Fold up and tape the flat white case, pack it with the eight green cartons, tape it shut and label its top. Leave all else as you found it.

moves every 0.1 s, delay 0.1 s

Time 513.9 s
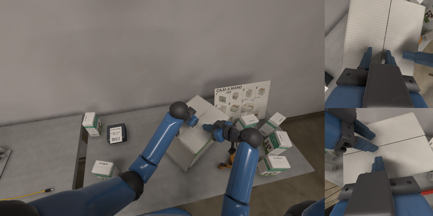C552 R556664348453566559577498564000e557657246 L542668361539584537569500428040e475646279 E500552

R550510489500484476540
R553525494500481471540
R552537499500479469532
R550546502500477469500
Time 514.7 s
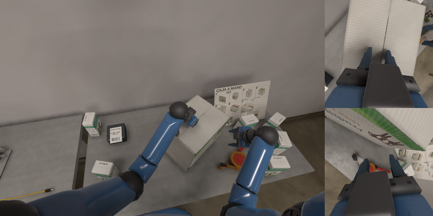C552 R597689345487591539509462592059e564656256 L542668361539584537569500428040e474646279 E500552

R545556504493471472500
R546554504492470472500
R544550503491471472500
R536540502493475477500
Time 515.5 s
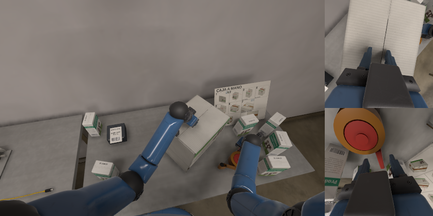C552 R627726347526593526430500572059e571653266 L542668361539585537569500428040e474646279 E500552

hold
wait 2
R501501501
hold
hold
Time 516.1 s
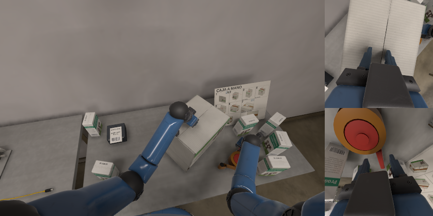C552 R628726347527593526430500572059e571653266 L542668361539585537569500428040e474646279 E500552

hold
R502505502
R504511504
R506519506
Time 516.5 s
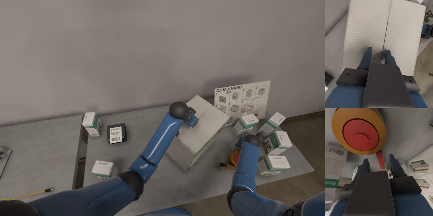C552 R628728348527593526430500572059e571653267 L542668361539584537569500428040e474646279 E500552

R508525507
R508527508
R508526508
R506521506
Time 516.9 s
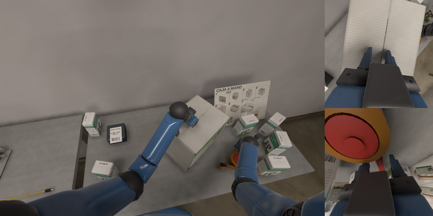C552 R631739351527593526430500572059e576649274 L542668361539585537569500428040e474646279 E500552

R504514504
hold
R501501501
hold
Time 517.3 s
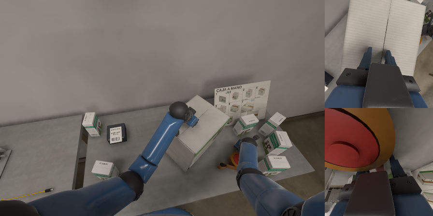C552 R633744352527593526430500572059e581645281 L542668361539585537569500428040e474646279 E500552

R500500500500500500460
R500500500500500500460
R500501500500500500460
R500501501500500500460
R500500501500500500460
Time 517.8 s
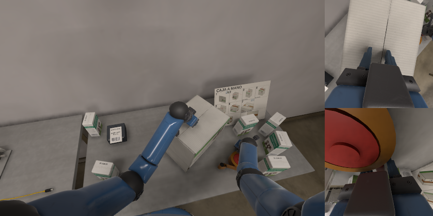C552 R633744352527593526430500572035e581645281 L542668361539585537569500428040e474646279 E500552

R500500500500500500471
hold
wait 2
R500497500
R500493500
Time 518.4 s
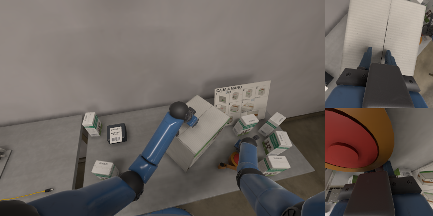C552 R633744352527593526431500572026e581645281 L542668361539585537569500428040e474646279 E500552

R501486501500501501500
R501478501500502502500
R500468500500505507500
R501462500500510513500
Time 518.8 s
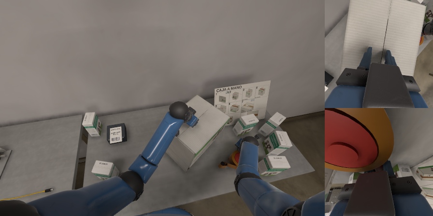C552 R633738352527593526432499573026e578648277 L542668361539585537569500428040e474646279 E500552

R502460500500516520500
R503459500499521526500
R503459500497524530500
R502459501496526532500
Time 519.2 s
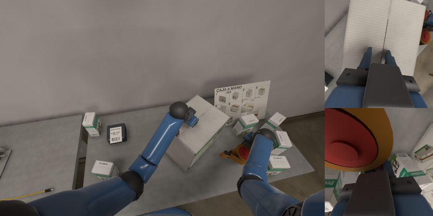C552 R633721352506597524453482586026e582647277 L542668361539585537569500428040e474646279 E500552

R502458501494527532500
R502458503493528531500
R500459506492529530500
R499460508491529529500
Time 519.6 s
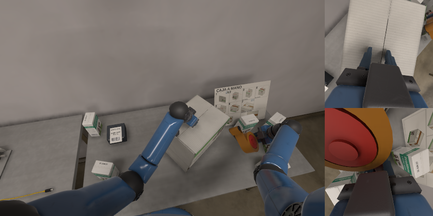C552 R634704352470593522502477597026e596638283 L542668361539585537569500428040e474646279 E500552

R498461512490529529500
R497463515490529528500
R495465518489529527500
R493467519488529528500
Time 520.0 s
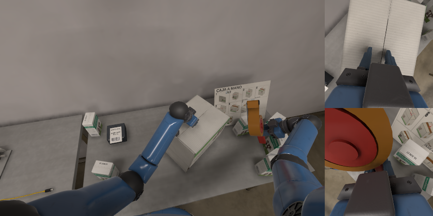C552 R633687357445578529549502587026e606628288 L542668361538585537569500428040e474646279 E500552

R492469521487528528500
R491471523486527528500
R490472524486525528500
R488474525485524529500
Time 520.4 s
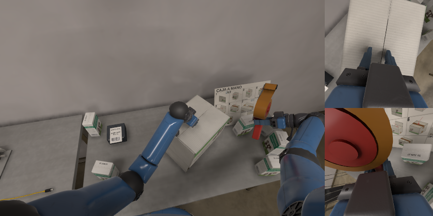C552 R629674366431559542571543555026e610622291 L542668361538585537569500428040e474646279 E500552

R487475525484522530500
R485476524483519531500
R483476522482517532500
R482477522481515533500
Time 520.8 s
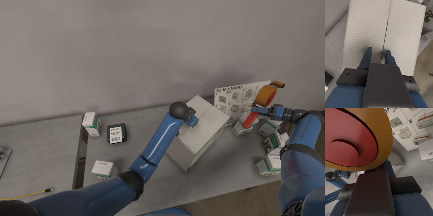C552 R623663377425539554554583516026e610620293 L542668361538585537569500428040e474646279 E500552

R479478521480511533500
R478478520480509533500
R475479520479506533500
R473480518479504534500
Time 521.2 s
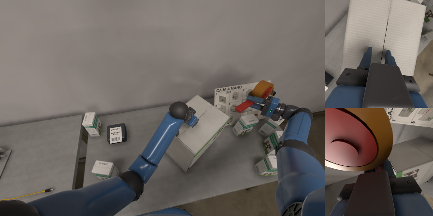C552 R614654386422517560506598480026e607620296 L542668361538585537569500428040e474646279 E500552

R471480518479502534500
R469481518479500534500
R468480518480498534500
R469481518481498535500
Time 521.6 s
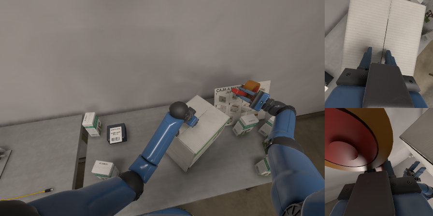C552 R602645394420495560457575450026e601621300 L542668361538585537569500428040e474646279 E500552

R471481519482498536500
R473483519483498535500
R480486515487499528500
R487491510491500520500
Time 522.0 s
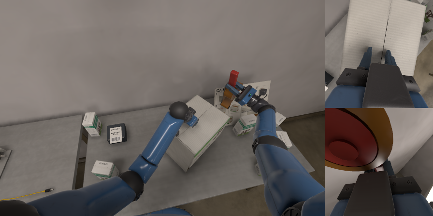C552 R589637403427471562431527432026e592625302 L542668361538585537569500428040e474646279 E500552

R494495505496500511500
hold
R501499501500500500500
hold
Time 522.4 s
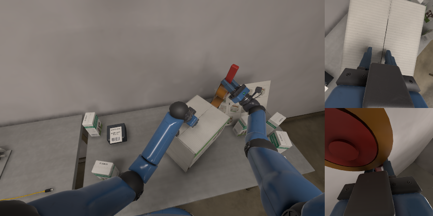C552 R585635405434462565428507431026e588629302 L542668361539585537569500428040e474646279 E500552

R500499500
hold
hold
hold
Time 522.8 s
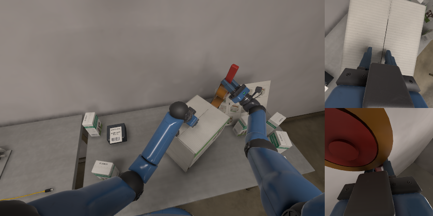C552 R585635405434463565428507431026e588629301 L542668361539585537569500428040e474646279 E500552

hold
R498499499500500498500
R495499496500500497500
R490499491500500497500
R486499487500500498500
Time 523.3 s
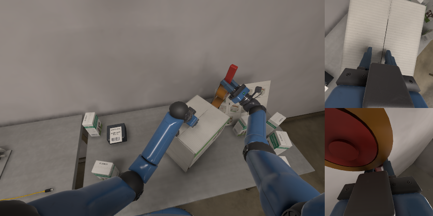C552 R583635404433465565428509431026e587631299 L542668361538585537569500428040e474646279 E500552

R486498486
R487497487
R491493491501500499500
R494487495
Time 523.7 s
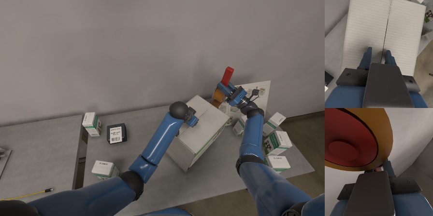C552 R578634398432466565428509431026e581640291 L542668361539585537569500428040e474646279 E500552

R496481497501500499500
R497479497502500499500
R497477497502500499500
R495478495502500498500
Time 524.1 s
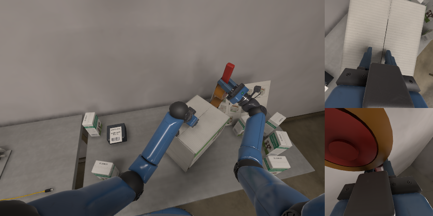C552 R576626397432466565428512431026e579642288 L542668361538585537569500428040e474646279 E500552

R490483490505500496500
R485487486507500494500
R481492483507499493500
R480496481508499491500
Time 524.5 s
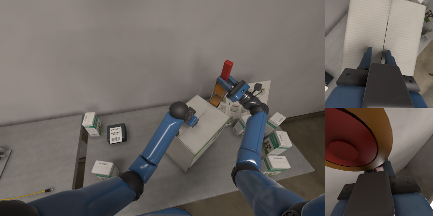C552 R571619392429467563430523433026e577644285 L542668361538585537569500428040e474646279 E500552

R480499480509500491500
R479501480508500492500
R478504479508499492500
R477506478508499492500 L500503499
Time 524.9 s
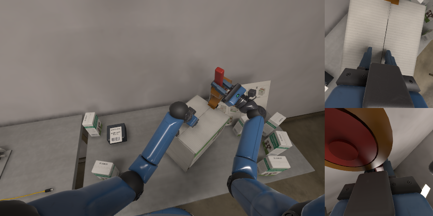C552 R562619383425469559434541437026e573649278 L542668361539585537569500428040e474646279 E500552

R476507477508500492500 L500498499
R477507478507500493500 L500491500500502500460
R483505483505499495500 L499487504502512500500
R490503490502499497500 L496489507503522500500
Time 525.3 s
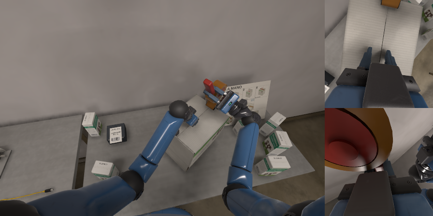C552 R551622373421472555440556443026e567652269 L542666360540585536566500425040e474646279 E500552

R496501496501500499500 L494493510505530500500
R499500499500500500500 L494496511507535500500
L493496511508537498500
L492496510508537497500
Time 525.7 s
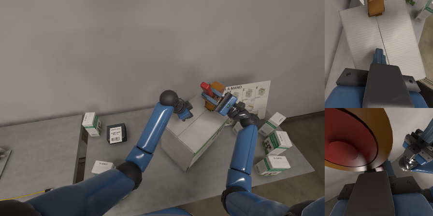C552 R550622372421473554441558443026e566653267 L539663365553582521525508404000e472643286 E500552

R500500500 L491496508509537496500
L491497507510537495500
L490498507511537494500
L489498506511536492500
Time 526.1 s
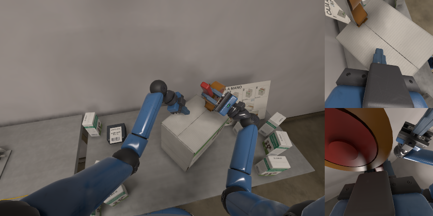C552 R550622372421473554441558443026e566653268 L535661368564576498471522407000e470637296 E500552

L488499505511535491500
L487501504512533491500
L488504503512529491500
R499500499 L490507502510524492500
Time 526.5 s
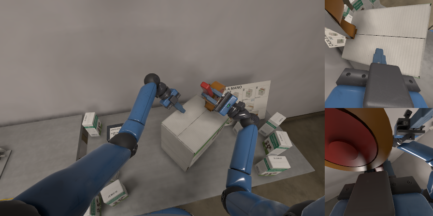C552 R550622372421473554441558443026e566653267 L530662371568570476434542437000e468628307 E500552

R496501496501500500500 L493511501507516495500
R491503490502500499500 L496513500504509497500
R481505481503500497500 L497512499502505499500
R471508473504500495500 L498509500
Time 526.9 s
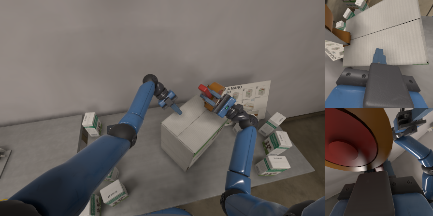C552 R547623369420473554443561445026e565654265 L527667371567567467426552457000e467622313 E500552

R467509468505500494500 L499507500
R467510468506499494500
R468510470506499494500
R468510471506499494500
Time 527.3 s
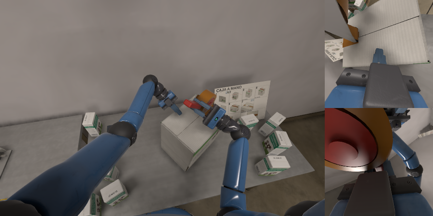C552 R533627356417477551450572452026e559656253 L527667372567567467426553458000e468621315 E500552

R468510470506500494500 L500505499
R468510469506500494500 L500505499500499501500
R468510469505500494500
R468511470505499495500
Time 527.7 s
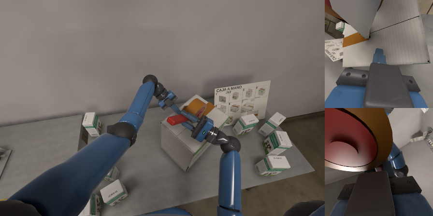C552 R519632342415481549458581460026e555657238 L527667372567567467426553458000e467621314 E500552

R469511470505499495500
R469511470505500495500
R469511470505500495500
R469511470505500494500
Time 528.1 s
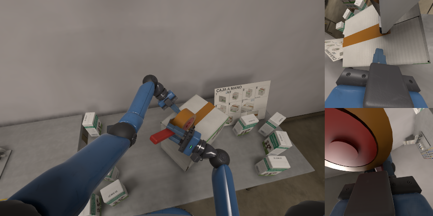C552 R504637328413484547466588467026e556654223 L527667372567567467426553458000e467621314 E500552

R469511470505500494500
R470511471505499495500
R473510474505499496500
R477509478504500496500
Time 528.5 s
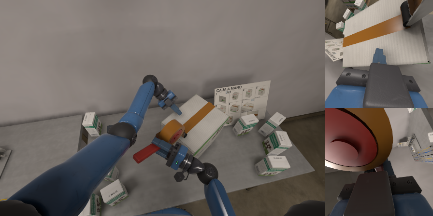C552 R491641315412488546474593475026e565651213 L527667372567567467427553458000e467621314 E500552

R481511482503500496500
R484513485503500496500
R488517490504500496500
R493518494505499495500
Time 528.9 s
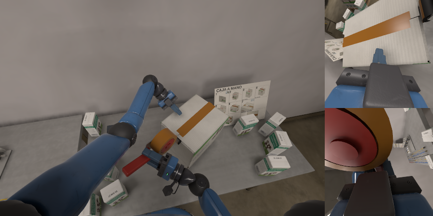C552 R483647308412491546480596480026e575649212 L527667372567567467426553458000e467621314 E500552

R498517499504499496500
R502515502
R503515503
R503515503
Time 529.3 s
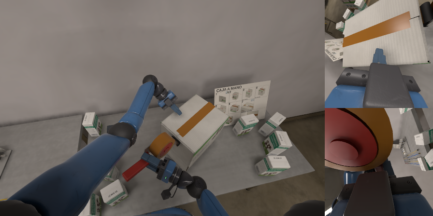C552 R482655307411492545483597483026e575649213 L527667372567567467427553458000e467621314 E500552

R503515504500501500500
R503514504
R504510504499500501500
R506503506497500503500
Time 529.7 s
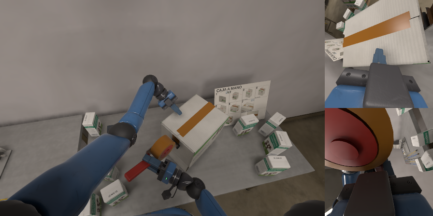C552 R483661308411491545481596481026e575650213 L528667372567567468427554458000e468621314 E500552

R509492509494500506500
R511482511492500508500
R512477513491500509500
R513475514491500510500
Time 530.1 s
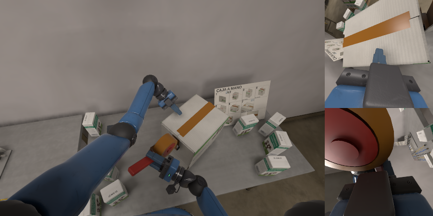C552 R486656311413486546469590469026e572650213 L528667372567567468427554458000e467621314 E500552

R514476514491500510500
R515478515491501510500
R516479516491501510500
R516480516491500510500
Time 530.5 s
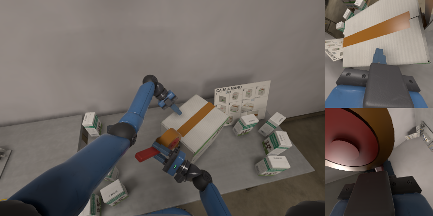C552 R492647317416479550454577455026e568650212 L527667372567567468427553458000e467621314 E500552

R513484513493500507500
R509489509496500505500
R505494505
R501497502501500499500
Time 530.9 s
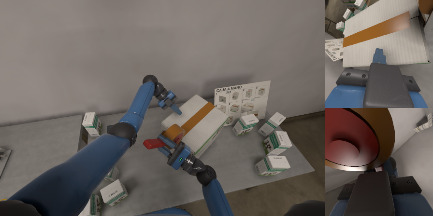C552 R497641321419474552445565447026e564651213 L528667372567567468427553458000e467621314 E500552

hold
hold
R496498496503500498500
R491496492505501497500
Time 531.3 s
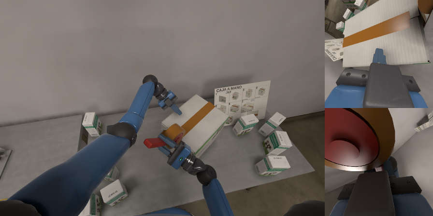C552 R497641321419474553445565447026e564651213 L527667372567567468427553458000e467621314 E500552

R492488493510502494500
R497479497516503491500 L500504499
R508469506522505488500 L500497499
R521464515526508484500 L500488499
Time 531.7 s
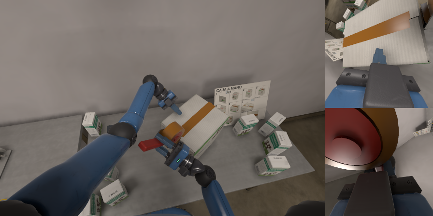C552 R495634319418473551450577461029e566651212 L527667372567567468427553458000e467621314 E500552

R532465523523512483500 L500478499
R539469525516514485500 L500473500
R544475526507515489500 L500482499
R548482527499516495500 L500492498
